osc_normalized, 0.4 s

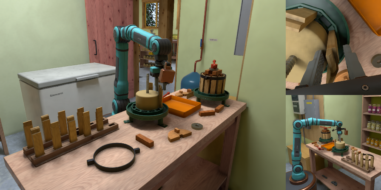R 595 312 180, 0 1 -100, -35 94 1, 34. Base. Camera 1661 273 500, -95 -5 -32, -6 100 0

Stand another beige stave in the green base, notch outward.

[0.170, -0.035, 0.300, -0.001, 0.000, -0.125, 0.38, 0.000, 0.000, 0.000]
